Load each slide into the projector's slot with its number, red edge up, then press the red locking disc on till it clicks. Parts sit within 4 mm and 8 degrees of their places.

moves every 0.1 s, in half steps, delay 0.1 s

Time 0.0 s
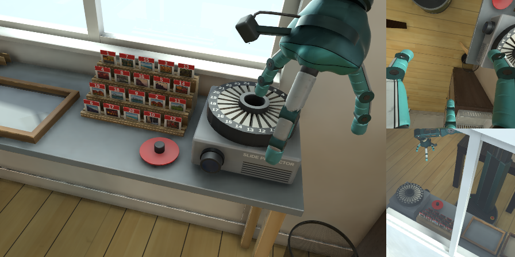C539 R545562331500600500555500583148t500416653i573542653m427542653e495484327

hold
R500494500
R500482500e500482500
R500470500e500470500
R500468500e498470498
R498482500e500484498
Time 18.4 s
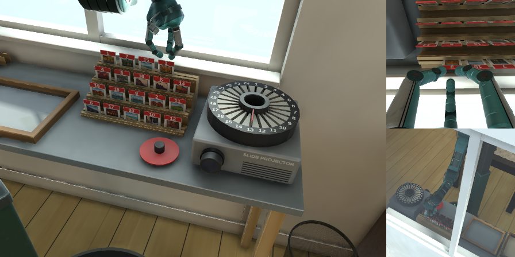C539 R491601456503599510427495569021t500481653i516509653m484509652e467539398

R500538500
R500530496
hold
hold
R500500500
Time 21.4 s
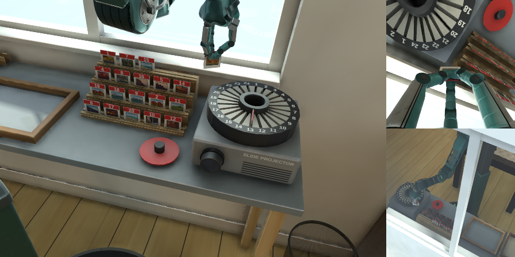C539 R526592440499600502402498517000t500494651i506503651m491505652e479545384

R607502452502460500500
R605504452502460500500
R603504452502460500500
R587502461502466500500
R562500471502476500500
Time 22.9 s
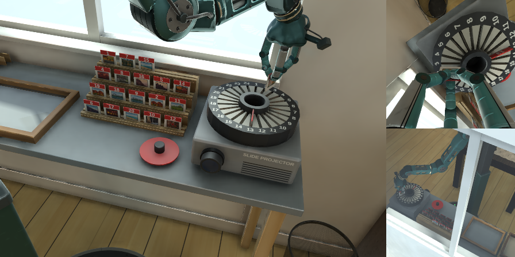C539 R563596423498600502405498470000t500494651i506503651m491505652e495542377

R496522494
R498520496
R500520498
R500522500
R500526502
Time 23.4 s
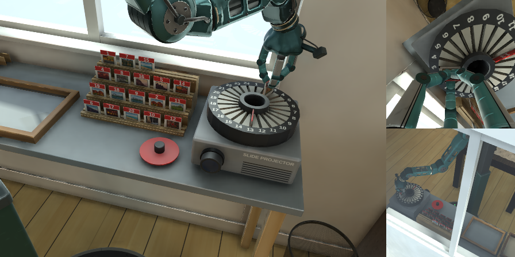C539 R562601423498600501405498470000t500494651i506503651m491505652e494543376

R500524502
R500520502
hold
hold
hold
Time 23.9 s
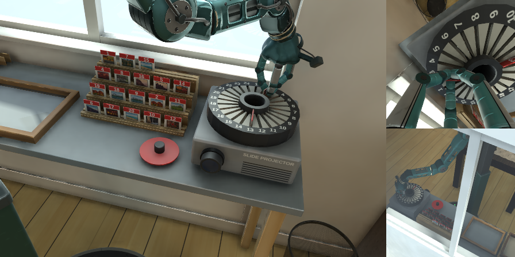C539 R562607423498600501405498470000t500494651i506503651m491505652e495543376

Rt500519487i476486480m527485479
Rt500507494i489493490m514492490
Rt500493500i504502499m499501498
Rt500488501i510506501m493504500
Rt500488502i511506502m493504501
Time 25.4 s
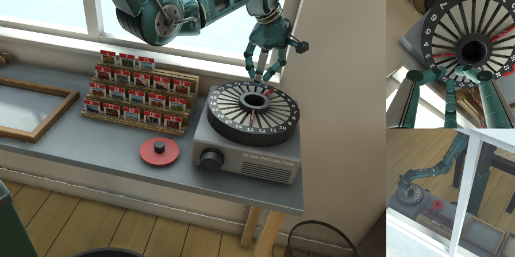C539 R551599428499600502401499483020t500482652i516509653m484509653e489545377

R399498544498532500500
R399500542498534500500
R401498542500534500500
R401498542500532502500
R399498542500532502500
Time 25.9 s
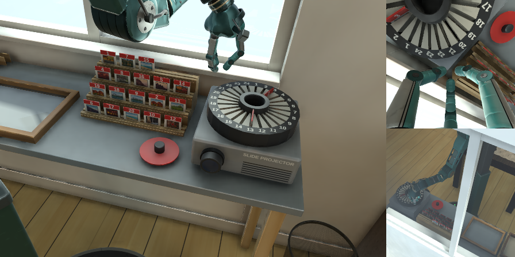C539 R525598439500600502401500513020t500482652i516509653m484509653e478546381

R399498544502534500500
R399498544504534500500
R401498542508532499500
R399498540512532499500
R401498538518532501500
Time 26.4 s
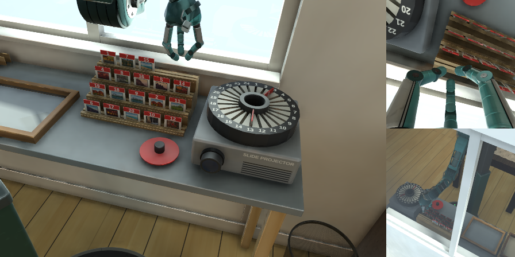C539 R499598450503600506409500541020t500482652i516509653m484509653e470544389

R405498539522532502500
R414506535518528505500
R428520530513524507500
R450528522499520508500
R473528516483514507500
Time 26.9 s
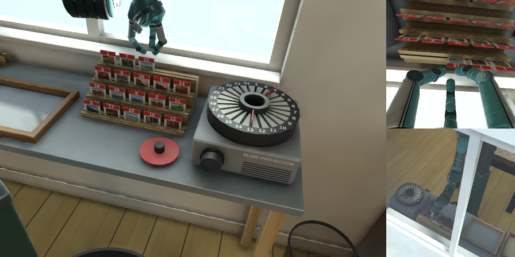C539 R477600459504598519422491562020t500482652i516509653m484509653e461543392

R491524511472508506500
R498524506474504506500
R500526502482502503500
R500530498
R500524496
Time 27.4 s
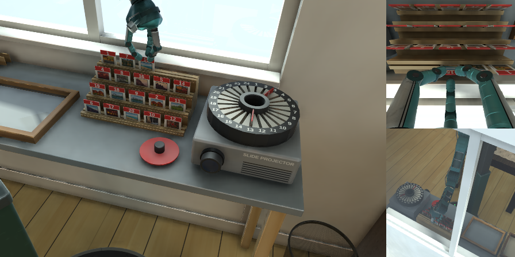C539 R475607461500600500426500568020t500482652i516509653m484509653e461532408

hold
R500502500500500500500
hold
hold
hold
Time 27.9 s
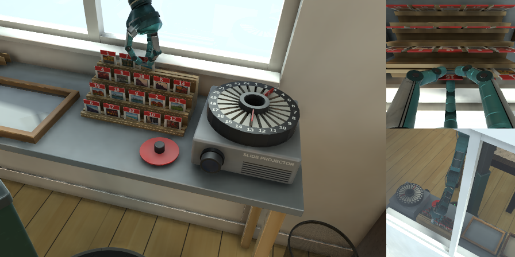C539 R475609460500600500426500567020t500482652i516509653m484509653e461530410

Rt500505500i495497500m505497500
hold
Rt500505500i495497500m505497500
Rt500505500i495497500m505497500
Rt500505500i495497500m505497500
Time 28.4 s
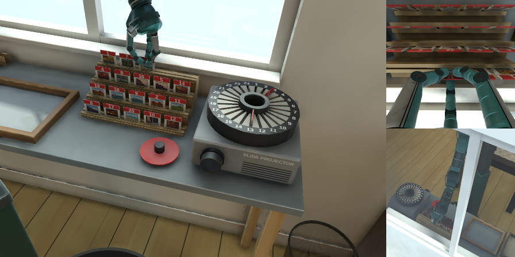C539 R475609460500600500426500567009t500487652i511506653m489507653e461530410

Rt500505500i495497499m503498499
Rt500506500i499499499m501500499
Rt500502499i497498498m504498498
Rt500509494i486492492m516491491
Rt500517488i476486482m527485481
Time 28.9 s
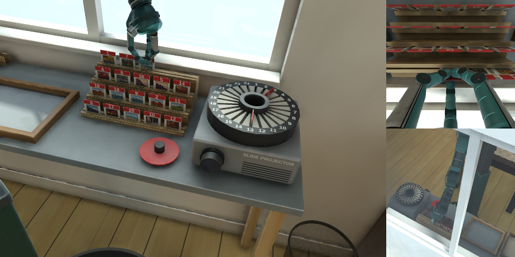C539 R475609460500600500426500567003t500492653i508505653m490506653e461530410

Rt500523484i471483475m532482474
hold
R502492500t500521486
R502478500502500500500
R502468498510498499500
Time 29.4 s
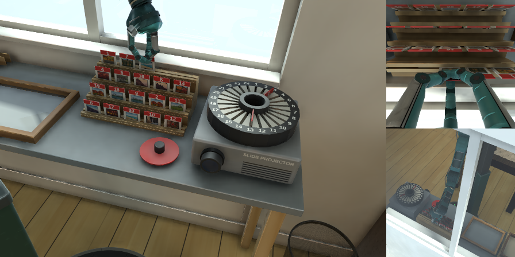C539 R475608460500600500426500568000t500494651i506503651m491505653e461530409

R500466496522494498500
R505462488530488496500
R514454479531484492500
R531454465521478490500
R552464452503474492500
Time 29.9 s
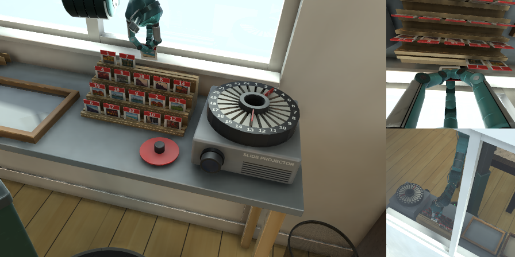C539 R477598458503598521420490559000t500494651i506503651m491505653e461543393

R568478441487470493500
R575488434478468496500
R579494430476466498500
R583496425480466500500
R584496421486464501500
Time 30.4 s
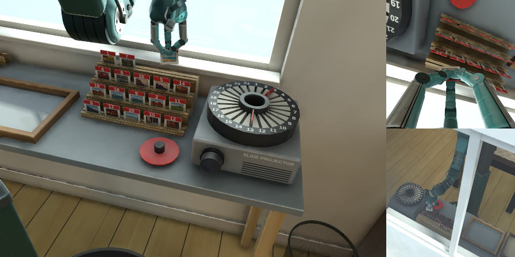C539 R495593442502600509407499535000t500494651i506503651m491505653e465549380

R584496419490464503500
R586498419494464500500
R586500421498464500500
R584502421500462500500
R586502419500462500500
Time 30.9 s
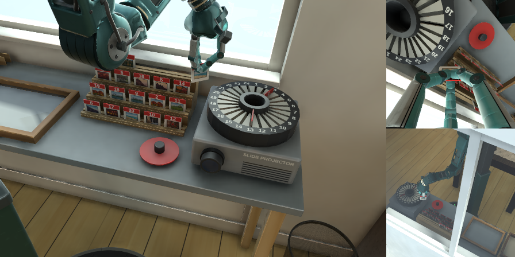C539 R517593421498600504400498504000t500494651i506503651m491505653e469552366

R584502419500464500500
R582502423502464500500
R573504432502468498500
R554504450500478498500
R532502471500486498500
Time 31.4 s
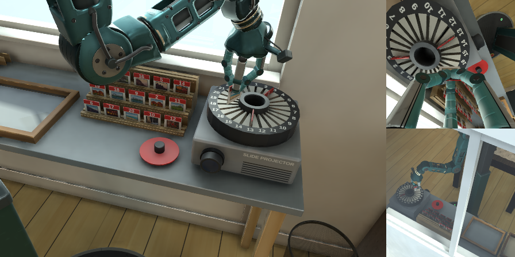C539 R537593401496600504404497474000t500494651i506503651m491505653e471553358

R513500489
hold
hold
hold
R498504498498500500500
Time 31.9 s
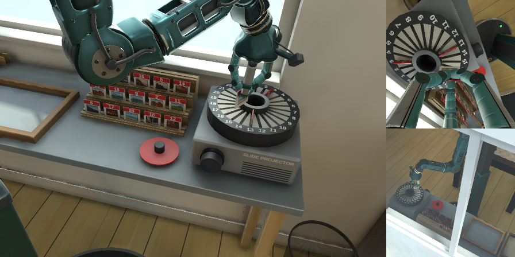C539 R540593399497600504405498470000t500494651i506503651m491505653e472553357

R498508496
R496508494498500500500
R496508494
R498514498
R500520500
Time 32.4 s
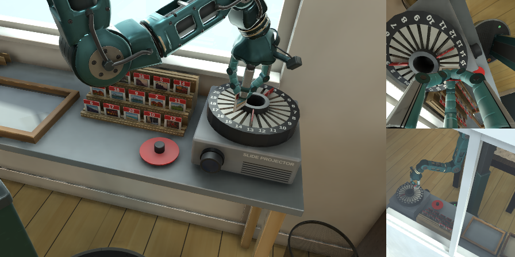C539 R539595398497600503405497470000t500494651i506503651m491505653e471553356

R502522502
R502522504
R502520504
R502520502
R500526500
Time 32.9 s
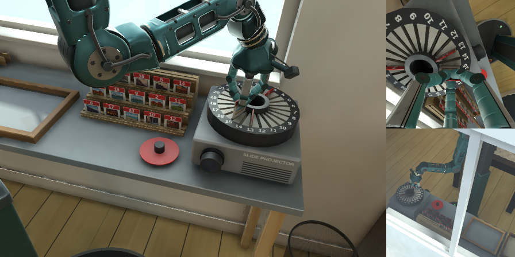C539 R540601399496600502405497470000t500494651i506503651m491505653e471554356

R498530498
R498530498
R500526498
R500514500
hold
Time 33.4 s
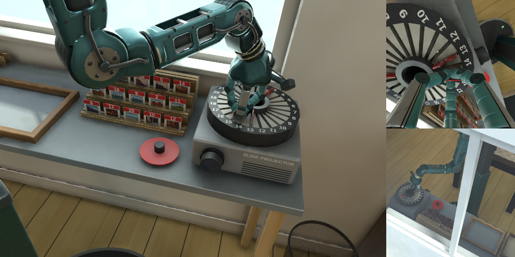C539 R540608398496600502405497470000t500494651i506503651m491505653e470554356

R500500500
hold
Ri473484477m530483475
Rt500514491i480489485m523487483
Rt500499497i497498495m507496494
Rt500489501i509505500m495503499
Rt500488502i511506501m493504500
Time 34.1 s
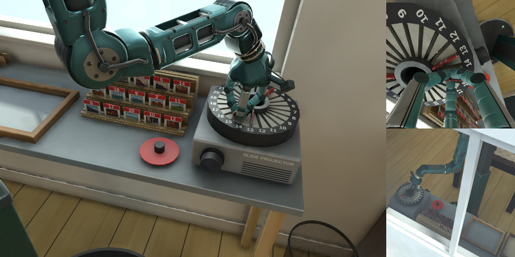C539 R540608398497600503405497470001t500492650i507504650m490506652e470554355

Rt500489503i511506503m493504501
Rt500496501i506503502
Ri501501501m499501501
R500498500m501500500
R500484500
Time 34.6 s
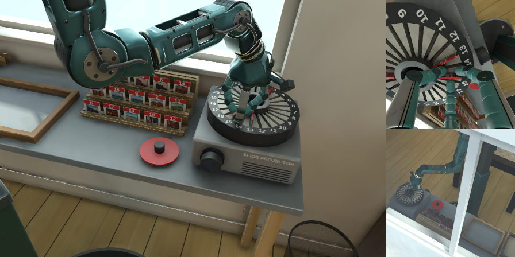C539 R540608398497600503405498470021t500481652i516509652m483510653e470554355

R496468504
R476458522t500501500
R449456542498500500500
R426470558
R417486569
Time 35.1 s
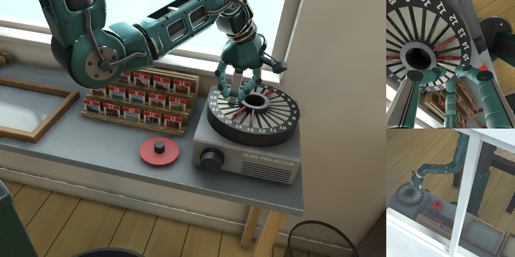C539 R533599404497600502405498470021t500482653i516510653m484509653e469554356

R412498575500500500500
R412500575
R411498573500500500500
R413498573
R412498575500500500500
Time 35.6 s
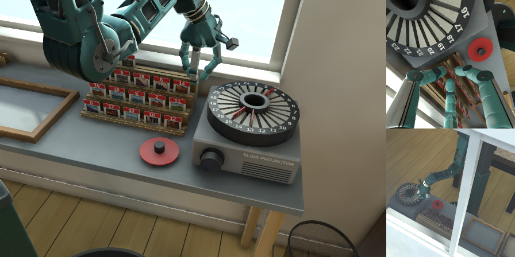C539 R510598423498600501405499470020t500482652i516510653m484509653e466554358

R412498575498500500500
R412496575
R411498573
R411498573500500500500
R411498573
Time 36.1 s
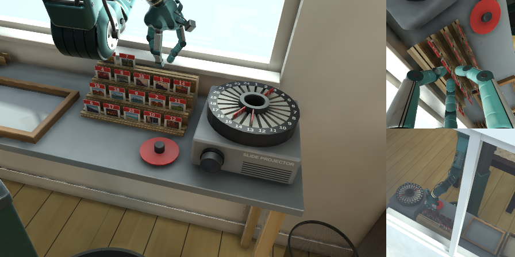C539 R487598442499600500405499470020t500482652i516510653m484509653e464552371

R411496573500500500500
R413498573
R419506568
R428516560500500500500
R451534540
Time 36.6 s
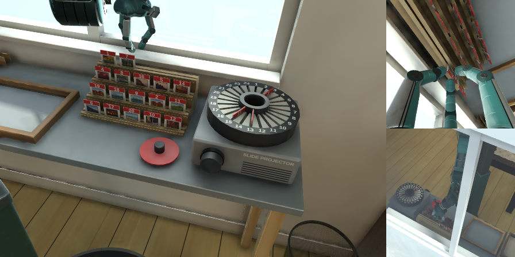C539 R466598461500600500405500470020t500482652i516510653m484509653e457545388

R474548522
R490550507
R498540502
R500522500
R500508500
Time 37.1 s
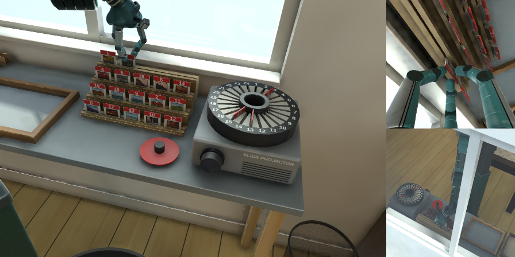C539 R460609465500600499405500470020t500482652i516510653m484509653e453541396

R500500500
hold
Rt500503500i497498500m503498500
Rt500505500i495497500m505497500
Rt500505500i495497500
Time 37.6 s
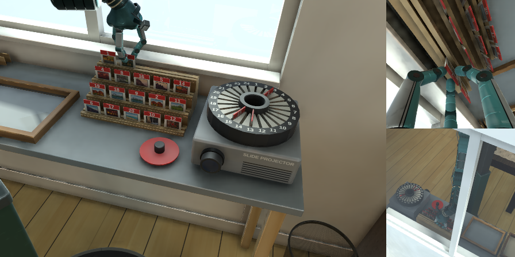C539 R460609465500600500405500470017t500483653i515509653m485508653e454541396

Rt500505500i495497500m505497500
Rt500505500i495497500m505497500
Rt500505500i495497500m505497500
Rt500501500i499499499m506497499
Rt500505497i492495495m507496496
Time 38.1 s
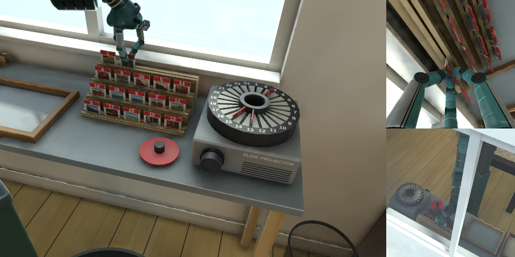C539 R460609465500600500405500470004t500490653i510506654m491505654e454541396

Rt500514492i480488487m517490488
Rt500522486i471483477m526485478
R500498500t500522485i469482474m528484475
R500484500t500521486
R502468500m527485477
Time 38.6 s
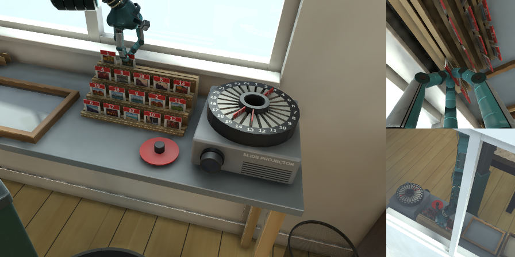C539 R460609465500600500405500470000t500494651i509505653m494503651e454541396

R512444493
R527430486498500500500
R554440472
R579462460
R594482451498500500500
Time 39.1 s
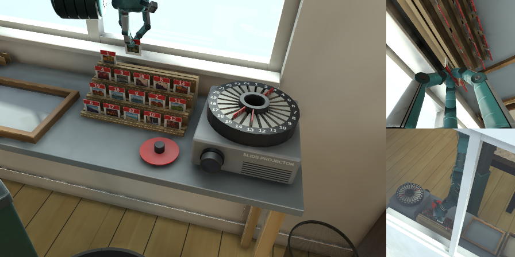C539 R468595461500600499405499470000t500494651i509505653m494503651e456543392

R598492448
R600498448498500500500
R598496450498500498500
R598496450
R596498448498500498500
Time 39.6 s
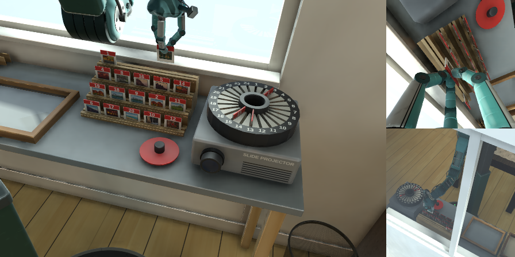C539 R493593448499600498405499470000t500494651i509505653m494503651e465548381

R598498448498500500500
R598496448
R598496450
R598500450498500498500
R598502448
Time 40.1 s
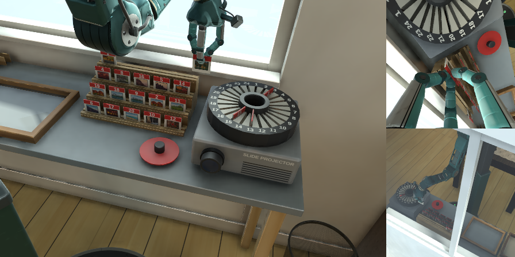C539 R518592435499600497405498470000t500494651i509505653m494503651e472550374

R598502448
R598502448498500500500
R598500450
R598502450
R596502450
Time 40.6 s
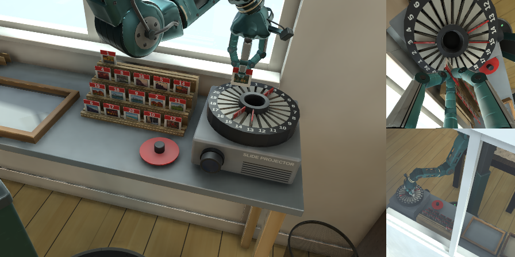C539 R544593421498600496405497470000t500494651i509505653m494503651e482549372

R594502451
R589500455498500498500
R567500465
R542500477
R519502488
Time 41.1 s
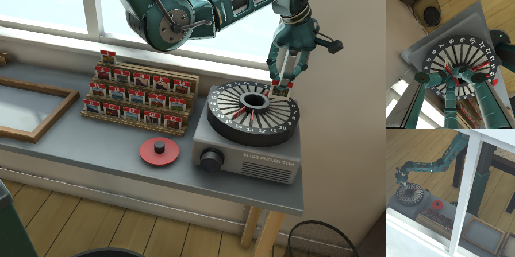C539 R565593410498600495405497470000t500494651i509505653m494503651e494544372

hold
hold
hold
R502506500502502502500
R504512500
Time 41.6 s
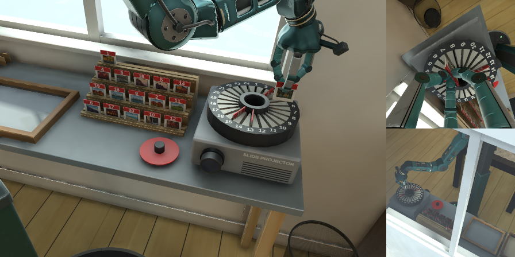C539 R567594409499600495405497470000t500494651i509505653m494503651e495544372

R504518500502502502500
R500520500
R496522500
R494520500
R496520500
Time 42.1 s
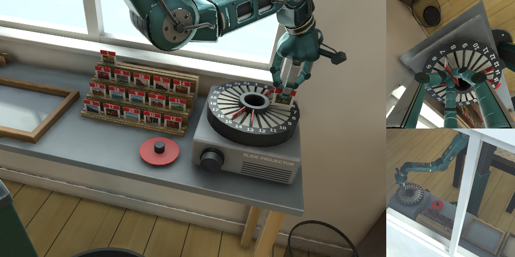C539 R567599409497600496404496471000t500494651i509505653m494503651e495544371

R498520500
R500524500
R502526500
R502526500
R502520500
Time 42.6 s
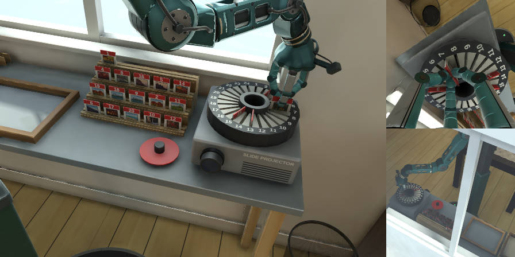C539 R567605409497600496404496471000t500494651i509505653m494503651e495544371

R500512500
hold
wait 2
Rt500518488i472484478m524486480
Rt500506495i485491489m511493491
Rt500493500i501501498m496502499
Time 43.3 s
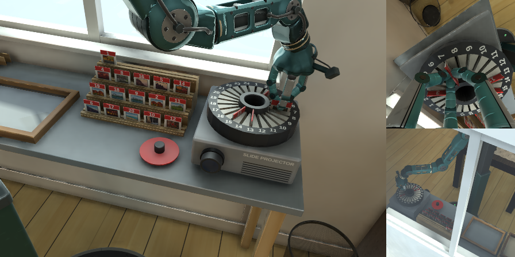C539 R567607409498600496404497471000t500493651i509505653m494503651e495544371

Rt500489502i507504500m490506501
Rt500488503i507504501m489506502
Ri506504501m490506502
Rt500498500i502501500m497502501
hold
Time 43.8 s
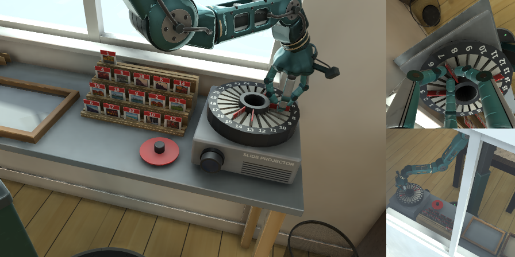C539 R567607409498600496404497471021t500481653i516509653m484509652e495544371

R500492500t500501500
R500476500m501499500
R487464507500512500500
R461460519500532500500
R436470529500550500500
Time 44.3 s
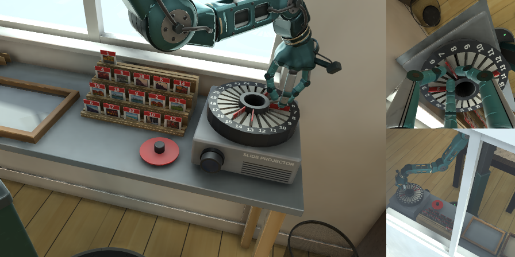C539 R566603409498600496404497474021t500481653i516509652m484509653e495544371

R417484539502560500500
R409496543502564498500
R405500543504566498500
R407500541506566498500
R409500541510566495500
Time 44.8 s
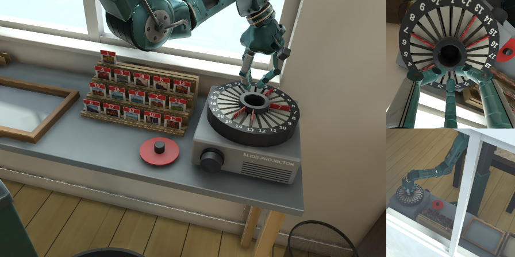C539 R546598419498600500403498524021t500481653i516509652m484509653e485547375

R409500541516564495500
R411500539522562494500
R415498537528560494500
R416500535534556495500
R422500532540552499500
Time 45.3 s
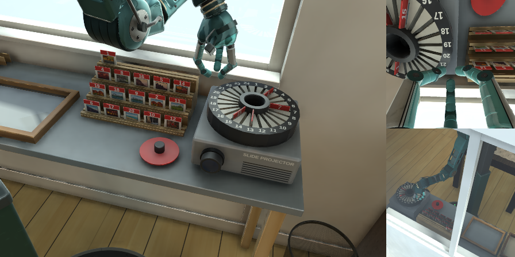C539 R523598430509598515431495572021t500481653i516509652m484509653e475549376

R426502530546548502500
R428502530549546506500
R426500530545544515500
R424500534542544525500
R423500536537544533500
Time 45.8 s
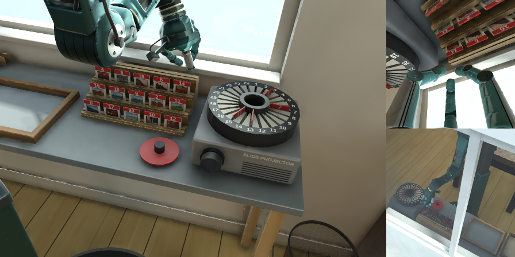C539 R504598439520587545468462587021t500481653i516509652m484509653e466553366

R421500536529544540500
R419498538522544546500
R417498541514544549500
R417498543510544551500
R417498543502544550500
